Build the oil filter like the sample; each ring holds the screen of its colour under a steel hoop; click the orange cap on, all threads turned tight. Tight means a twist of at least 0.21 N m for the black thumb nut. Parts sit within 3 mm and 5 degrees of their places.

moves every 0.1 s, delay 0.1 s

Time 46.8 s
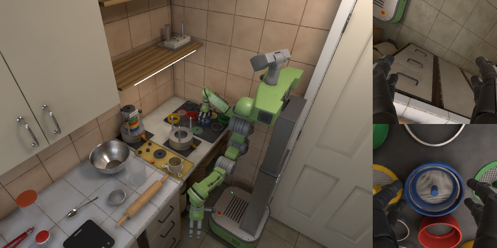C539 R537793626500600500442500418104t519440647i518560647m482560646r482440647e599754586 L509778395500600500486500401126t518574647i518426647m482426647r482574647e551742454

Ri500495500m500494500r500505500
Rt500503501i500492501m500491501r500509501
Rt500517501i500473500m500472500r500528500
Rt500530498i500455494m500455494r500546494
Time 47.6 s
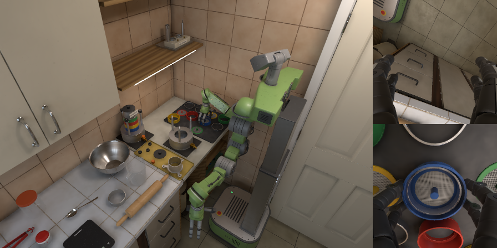C539 R537794626500600500443500418090t520447647i518552647m482552647r482446647e599753586 L509779395500600500486500401126t518574647i518426647m482426647r482574647e551742454

R489468488t499526498i500460494m500460494r500542494
R482461483t499523499i500464496m500463496r500539496
R476458479t499521499i500467497m500467497r500535497
R472457479t499519500i500469498m500469498r500533498
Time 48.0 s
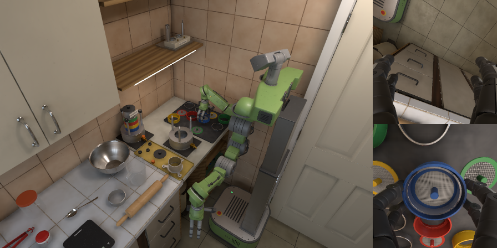C539 R531780621500600500442500418090t519446647i518552647m482553647r482446647e593743585 L509778395500600500486500401126t518574647i518426647m482426647r482574647e551742454

R470458479t499518500i500471498m500470498r500532498
R470458480t499517500m500471498r500531498
R470459480t499518500
R469459479500501501500r500532498
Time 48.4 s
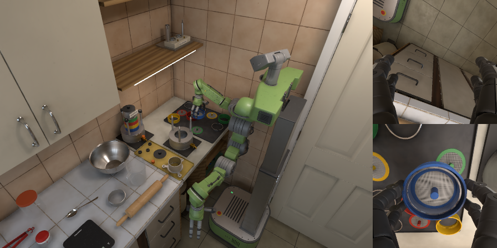C539 R518763612501600500442500418091t519446647i518553647m482553647r482446647e583726584 L509779395500600500486500401126t518574647i518426647m482426647r482574647e551742454

R469460478t499519500i500470498m500470498
R469462475
R470463473i500469498m500469498r500534498
R471466469
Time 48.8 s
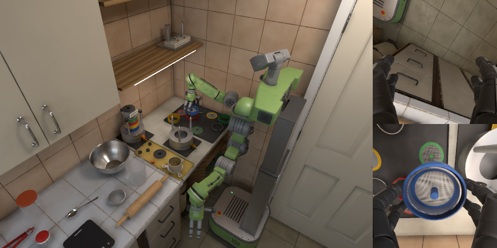C539 R504747602501600500442500419091t519446647i518553647m482553647r482446647e572710582 L509779395500600500486500401126t518574647i518426647m482426647r482574647e551742454

R473469464e478467486 Le499501500
R476474459t499520499i500468497m500468497
R480479455500501501500r501535497
R485488451
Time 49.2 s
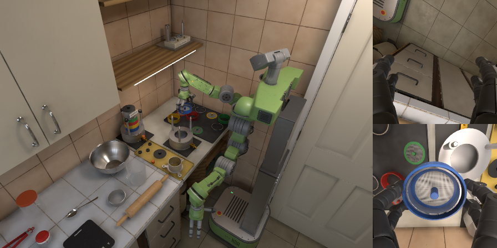C539 R493736586501600500442501419091t519446647i518553647m482553647r482446647e563699575 L509779395500600500486500401126t518574647i518426647m482426647r482574647e551743454

R490493452
R495499460
R498503470
R501504483
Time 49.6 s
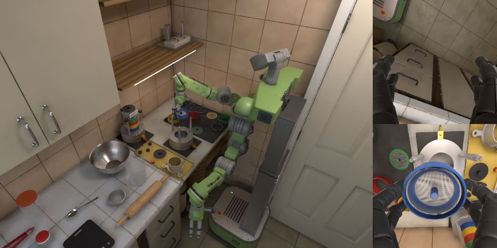C539 R488734567500600500441501419091t519446647i518553647m482553647r482446647e560699566 L509779395500600500486500401126t518574647i518426647m482426647r482574647e551742454

R502504493
hold
hold
R502498500
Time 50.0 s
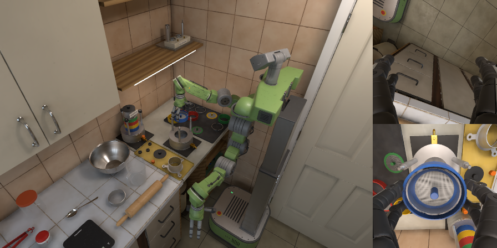C539 R488736564500600500441500419091t519446647i518553647m482553647r482446647e560701565 L509779395500600500486500401126t518574647i518426647m482426647r482574647e551742454

hold
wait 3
R503498501
hold
hold
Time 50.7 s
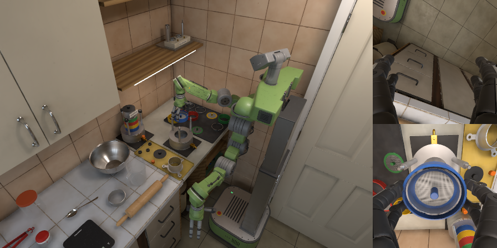C539 R488736564500600500441500419091t519446647i518553647m482553647r482446647e560701565 L509779395500600500486500401126t518574647i518426647m482426647r482574647e551742454

hold
R501500500
R501503501
R501510501e499507500
R502517501e500513500
